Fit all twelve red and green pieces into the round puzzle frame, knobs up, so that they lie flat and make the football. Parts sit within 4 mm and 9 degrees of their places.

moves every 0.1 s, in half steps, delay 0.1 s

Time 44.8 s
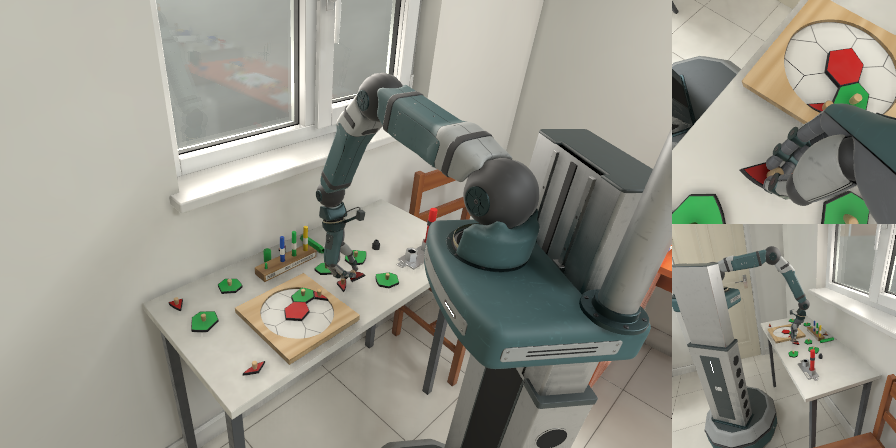C532 R521701509560578517448554434005t515538625i524557625m506558626e526569484

R520520438470450504500
R514522460480468503500
R510522482490486501500
R509522494
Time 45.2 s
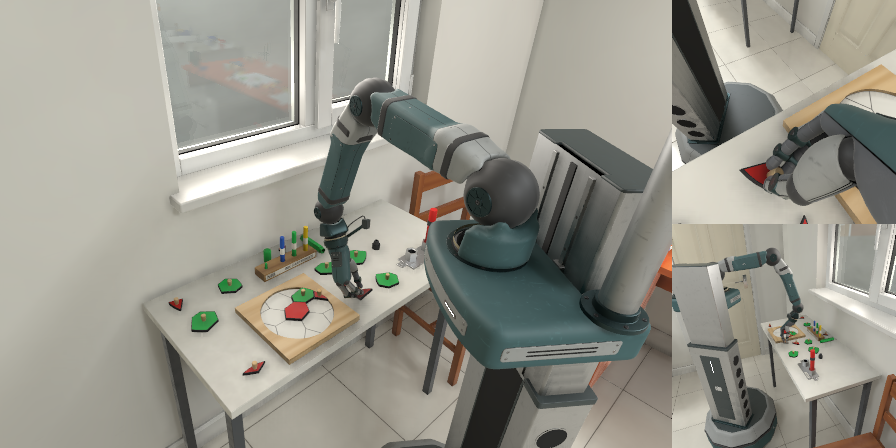C532 R524705496550584521477536410005t515538625i524557625m506558626e522572483

R507518501
R506514503500502500500
hold
hold
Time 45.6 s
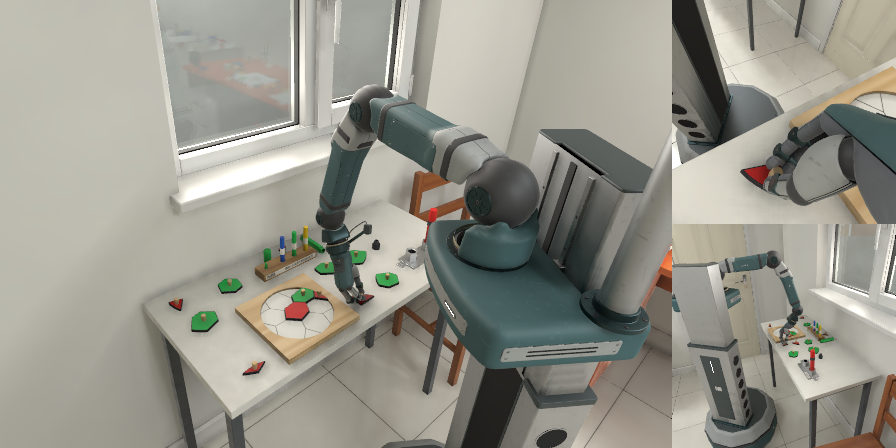C532 R526709495550584520478535409005t515537625i524557625m506556625e523575483

hold
Rt500503499i500499500m500501500
R503502500t500501500i500500501m500499500
R504502501500502500500t500498500i500502500m500502500
R504500501t500496500i500504500m500505501
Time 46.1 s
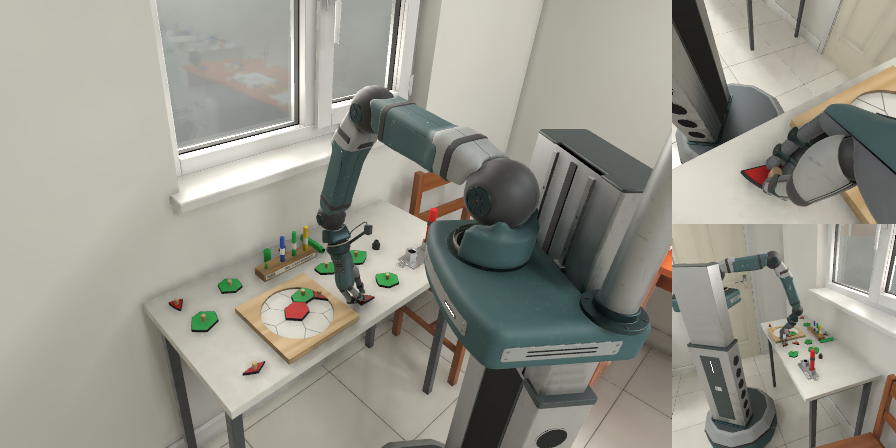C532 R526709496550584520478535409006t515536625i525557626m506556624e523575484

R506496500500502500500t500489499i500512500m500512501
R506490500501504499500i500511499m500515501
R504484499508514497500t500493499i499507499m500514500
R500480500520526497500t500498500i499501500m500505501
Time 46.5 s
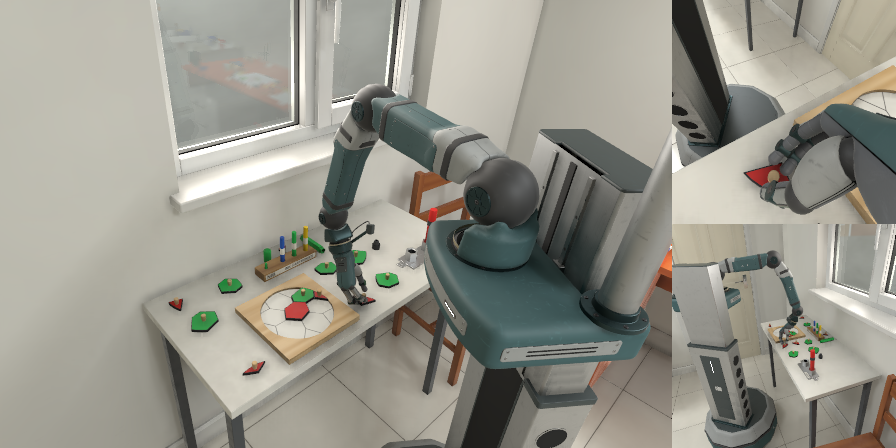C532 R527709496550584519476535409023t515528625i524566626m506565625e524574484

R499480501534548497500m500498500
R499484501544568499500t500501500
R499490501548582503500
R500492503547588507500m500498500
